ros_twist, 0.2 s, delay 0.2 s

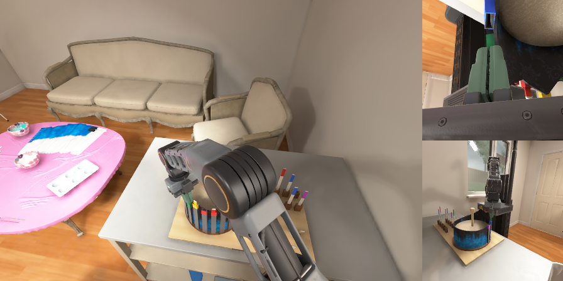R 393 328 953, -21 -24 -95, 76 -65 0, 1. Base. Camera 23 180 1574, 74 12 -66, 16 -99 0

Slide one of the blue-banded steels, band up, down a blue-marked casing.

twist: {linear: {x: 0.000, y: 0.000, z: 0.000}, angular: {x: 0.00, y: 0.00, z: 0.00}}
gripper: {position: 0.020}
cmd_vel: {linear: {x: 0.000, y: 0.000}, angular: {z: 0.00}}
